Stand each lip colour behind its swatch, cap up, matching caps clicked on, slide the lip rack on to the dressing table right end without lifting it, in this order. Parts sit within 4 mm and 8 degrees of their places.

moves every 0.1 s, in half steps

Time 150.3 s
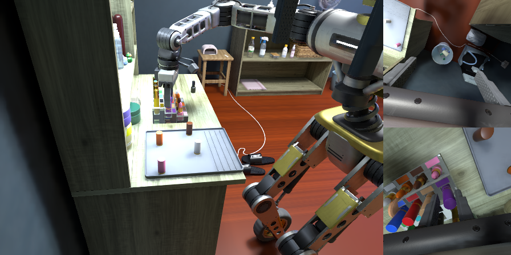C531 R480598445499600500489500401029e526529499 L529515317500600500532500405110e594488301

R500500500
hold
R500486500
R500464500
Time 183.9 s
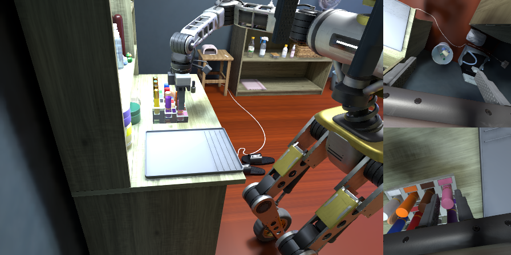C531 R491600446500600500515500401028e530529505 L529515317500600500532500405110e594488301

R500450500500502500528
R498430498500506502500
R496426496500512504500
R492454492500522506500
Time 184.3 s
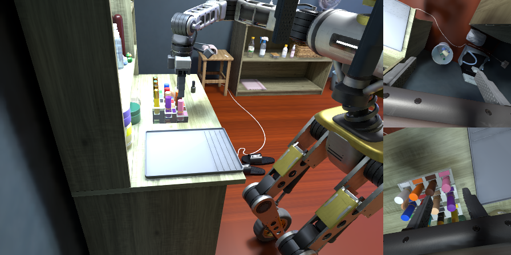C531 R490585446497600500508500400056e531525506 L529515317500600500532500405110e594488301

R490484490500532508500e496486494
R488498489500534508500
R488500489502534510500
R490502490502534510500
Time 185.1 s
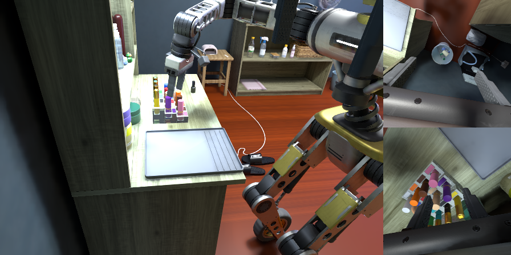C531 R486585441485599507457500410056e528522501 L529515317500600500532500405110e594488301

R490500492504534508500
R490500492506534508500
R490500492506534508500
R492500492506534506500
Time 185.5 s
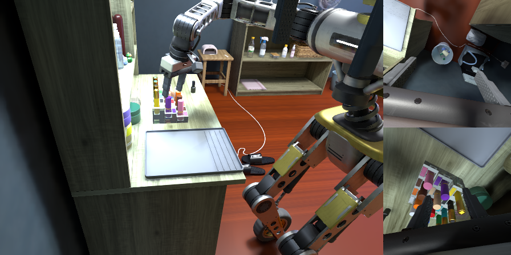C531 R483585439482597516435500424056e525522496 L529515317500600500532500405110e594488301

R492500492506534506500e485490469
R492500492506534506500
R492498492508534506500
R492498492508534506500
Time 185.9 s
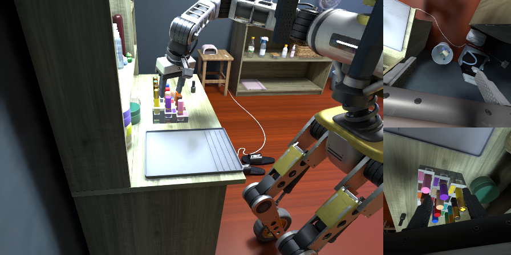C531 R482584437483595526417500444056e522520489 L529515317500600500532500405110e594488301

R492498492508534504500
R492500492508534504500
R494500490510534504500
R494500492510534502500
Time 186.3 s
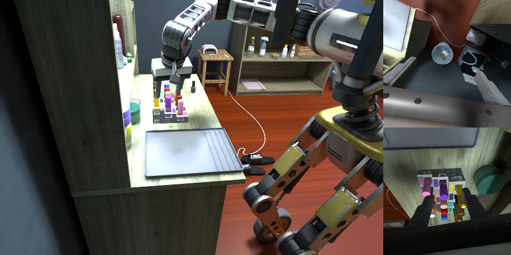C531 R480584435488592536405500468056e519520480 L529515317500600500532500405110e594488301

R494506492508532502500
R496532494506524502500
R496556496506516502500
R498566498502508500500
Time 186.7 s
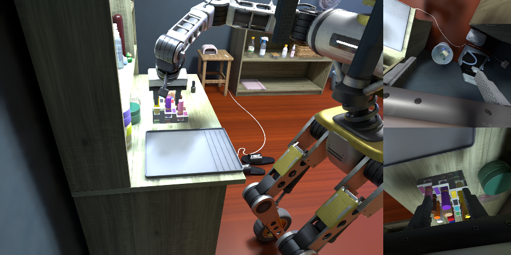C531 R479593434493591542401500484056e516524473 L529515317500600500532500405110e594488301

R500564498500502500500
R500552500
R500536500
R500518500
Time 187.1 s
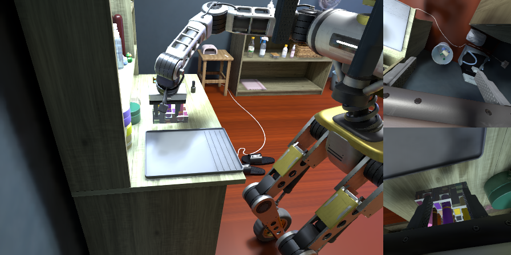C531 R479603434494591542401500485056e516530471 L529515317500600500532500405110e594488301

hold
hold
R500502500
R500512502
R500522506
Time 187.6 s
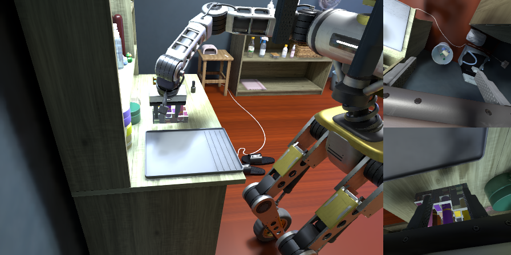C531 R479604434493591542401500484056e516531471 L529515317500600500532500405110e594488301

R500522510
R497518514
R497510518
R497504522
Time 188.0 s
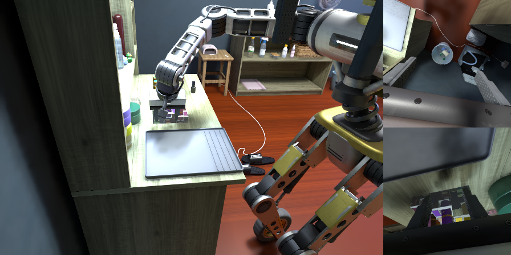C531 R479608437493591542401500484056e516533473 L529515317500600500532500405110e594488301

R497500528
R494500536
R492500544
R492500552
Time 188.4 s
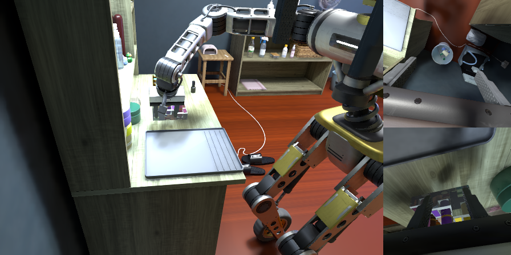C531 R478608444493591541401500484056e517532478 L529515317500600500532500405110e594488301

R491500558
R491500562e512490539
R491500564
R491498562
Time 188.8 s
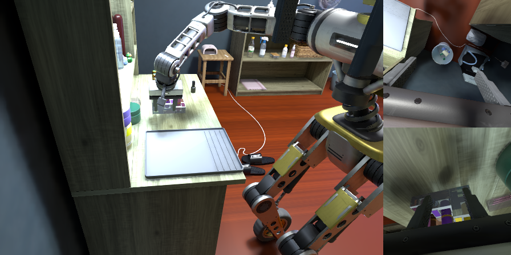C531 R476608456493591541401500484056e520531487 L529515317500600500532500405110e594488301

R491500560
R489500560
R489500560
R491500562
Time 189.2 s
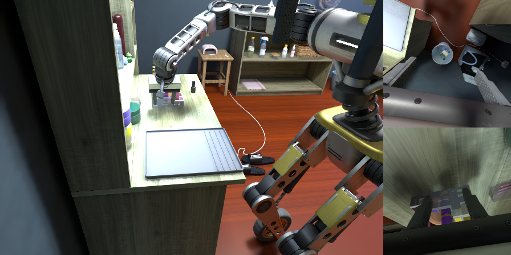C531 R474608469493591541401500484056e524530495 L529515317500600500532500405110e594488301

R491500560
R491500560
R491500560
R491500560
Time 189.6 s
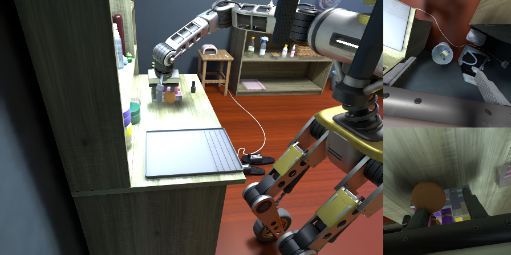C531 R472608482493591541401500484056e528530501 L529515317500600500532500405110e594488301

R489500560
R489500560
R491502560
R491502558
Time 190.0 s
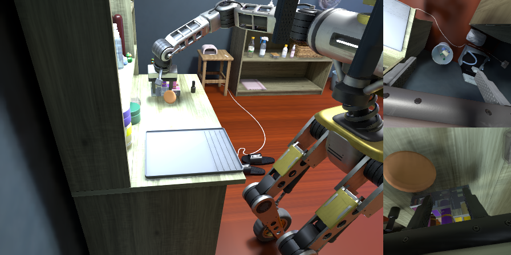C531 R470608495494591542401500484056e531531506 L529515317500600500532500405110e594488301

R491500558
R493500554
R494500546
R494500538
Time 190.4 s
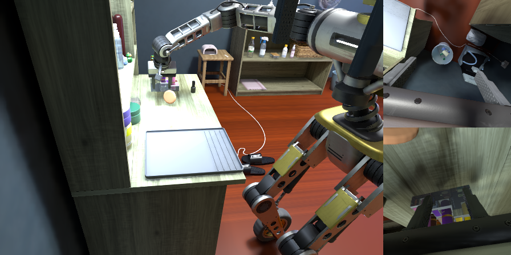C531 R469608505494591541401500484056e534531509 L529515317500600500532500405110e594488301

R495500530
R495500520
R498500510
hold
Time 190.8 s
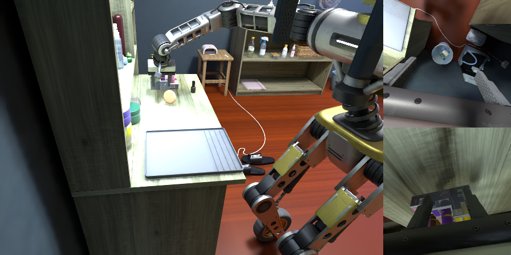C531 R468608511494591541401500484056e535532510 L529515317500600500532500405110e594488301

hold
R503488486
R507472470e500482500 Le500502500
R520446463
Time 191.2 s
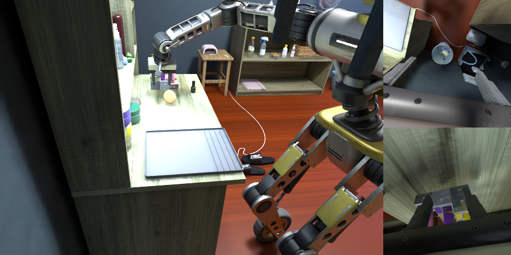C531 R469604507493591542401500484056e535530510 L529515317500600500532500405110e594488301

R536426468
R545414478
R551410484
R553410486
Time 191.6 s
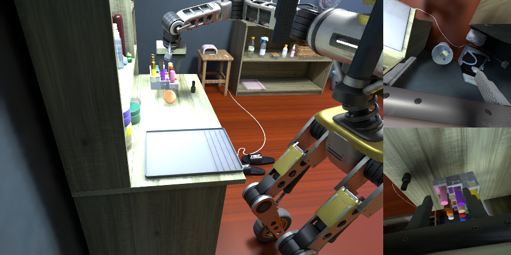C531 R479585502493591542401499484056e542525517 L529515317500600500532500405110e594488301

R549414486
R541430490
R530450493
R514474497
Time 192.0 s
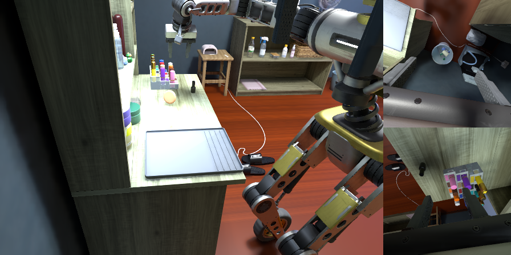C531 R487571500493591542401500484056e548524521 L529515317500600500532500405110e594488301

R504492498
hold
hold
hold
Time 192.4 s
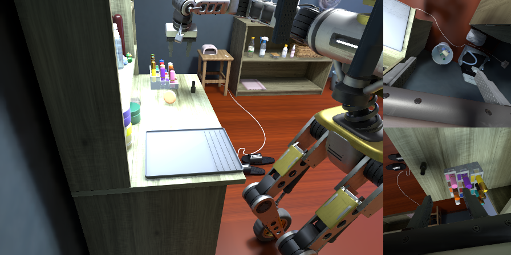C531 R487570500493591542401500484056e548524521 L529515317500600500532500405110e594488301

hold
hold
hold
hold
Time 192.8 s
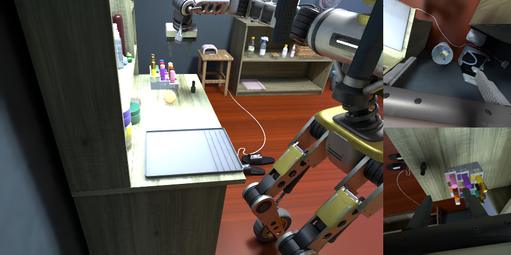C531 R487571500493591542401500484056e548524521 L529515317500600500532500405110e594488301

done
